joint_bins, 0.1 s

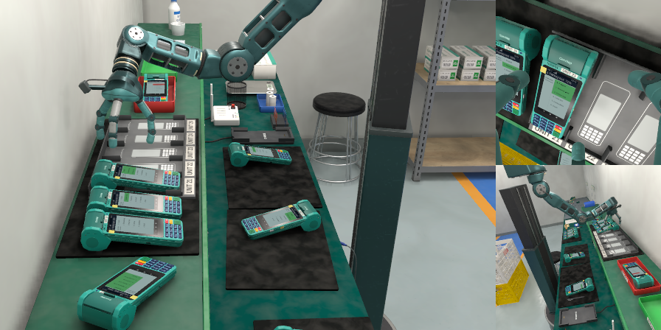R joints -21 37 74 52 -88 115, 530 308 303, 0 27 -96, 8 -96 -27, 125, tips 0 -71 153, 61 35 152, -61 35 153. Torso joints 813. Base. Camera 22 1591 906, 14 -89 -44, -99 -16 3

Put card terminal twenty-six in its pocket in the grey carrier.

127 127 130 128 128 129 216 128 128 128 128 128 128 128 128 128 128 127 128 130
